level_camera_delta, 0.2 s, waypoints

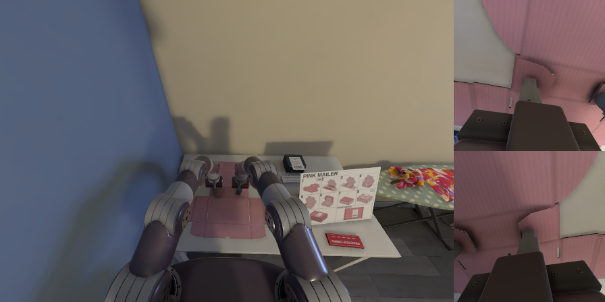R 75 846 528, -1 100 1, 100 1 -2, 0. L -74 845 534, 0 100 1, 100 0 -2, 0. Base. Camera 1650, 0 69 73, 100 0 0

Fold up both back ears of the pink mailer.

R501503500500500500500 L501503501500500500500 B500500500
